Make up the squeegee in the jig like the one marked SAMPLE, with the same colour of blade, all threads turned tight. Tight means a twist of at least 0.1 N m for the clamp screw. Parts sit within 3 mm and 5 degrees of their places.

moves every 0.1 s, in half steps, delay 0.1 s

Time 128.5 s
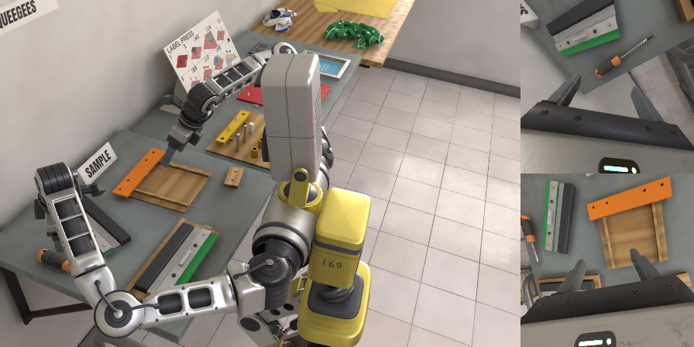C539 R448713523459591503533512594080e521660573 L393714451480594526519530406091e441702389

L470576520473554489489
L472570517475550491500
L473562513477544493495
L481546510481534494500
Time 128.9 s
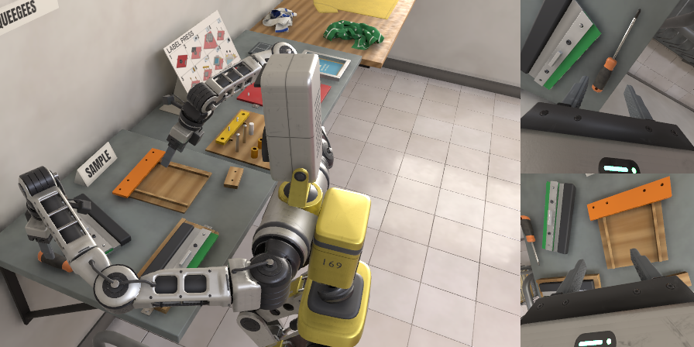C539 R448713523459591503533512594080e521660573 L386731455496599510481509402065e438702403

L487528508488522497500
L492514503494512499500
hold
L500500500
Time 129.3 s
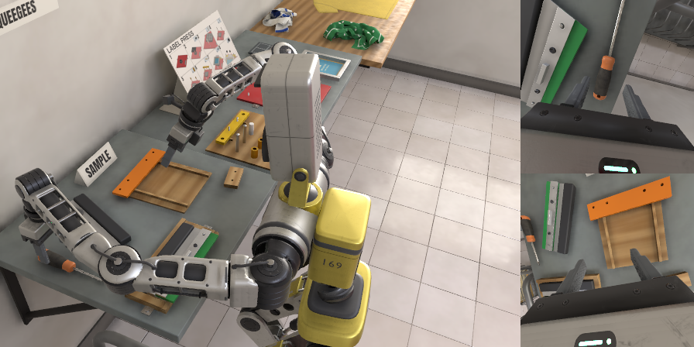C539 R448713523459591503533512594080e521660573 L383739456500600500463500407060e438701413

hold
hold
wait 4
L502518504500500500495
L503536508500502500490
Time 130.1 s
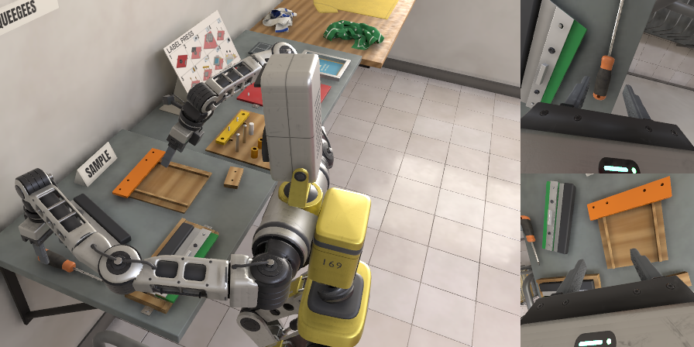C539 R448713523459591503533512594080e521660573 L383739456500600500463500407060e438701413

L503540506
L503536506
L502530504
L500526502
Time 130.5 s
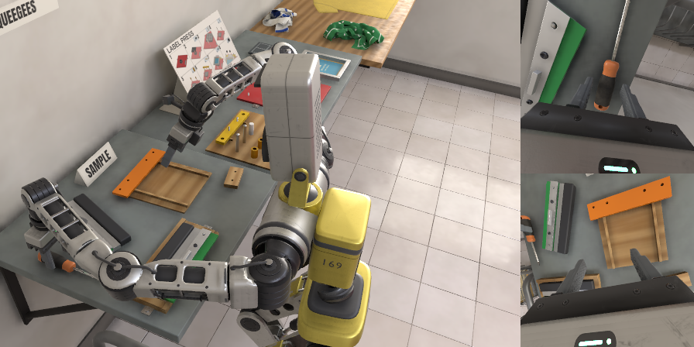C539 R448713523459591503533512594080e521660573 L384748458500600500462500408050e438705413

L500524500
L500520498
L500512498
L500504500
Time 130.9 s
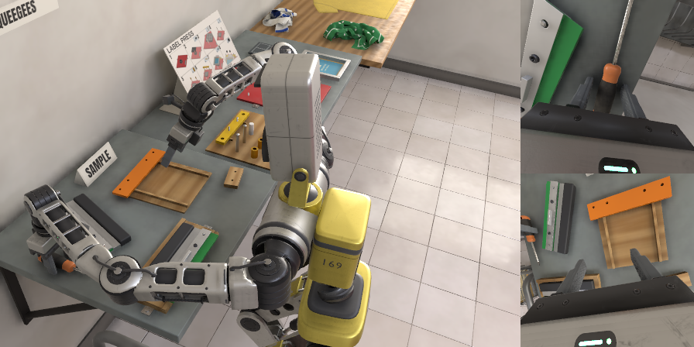C539 R448713523459591503533512594080e521660573 L384752458500600500462500407050e438708412

hold
L500500502500500500460
L500500500500500500460
L500500500500500500467
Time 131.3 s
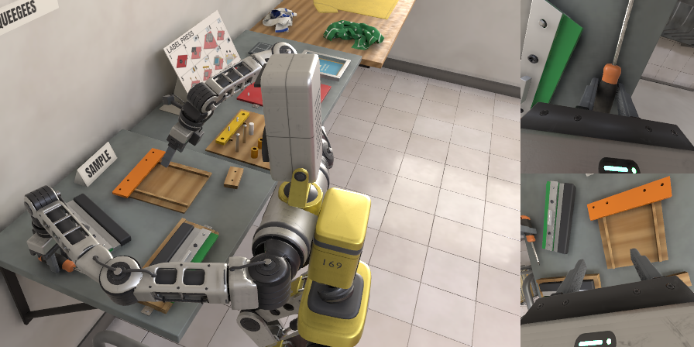C539 R448713523459591503533512594080e521660573 L384753458500600500462500407032e438708412

hold
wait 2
L502478500500496500500
L502454500500488500500
L506438497500476500500
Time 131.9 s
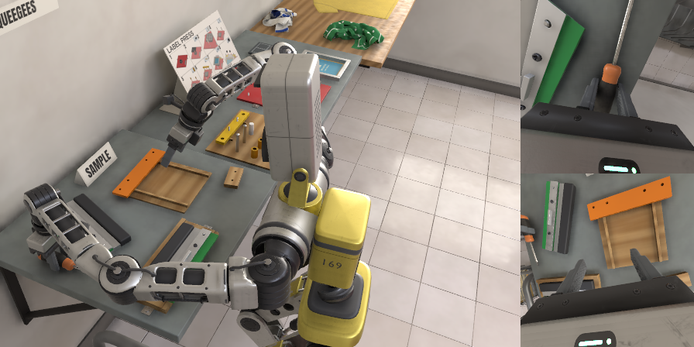C539 R448713523459591503533512594080e521660573 L384750458500600500464500407032e438707412

L511436495500464500500
L513452494500446500500
L512470497500432500500
L511482495500426500500
